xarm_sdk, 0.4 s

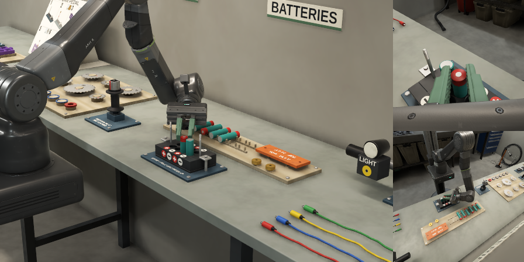R 471 -137 86, -63 -70 -34, -75 67 0, 20. Camera -532 -1463 693, 58 74 -34, 79 -62 1
arm.set_servo_cartesian([470.7, -136.5, 86.5, 179.3, -70.4, -131.1])
arm.set_gripper_position(153)

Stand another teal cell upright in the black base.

arm.set_servo_cartesian([470.7, -136.1, 86.0, 178.8, -70.1, -130.7])
arm.set_gripper_position(269)
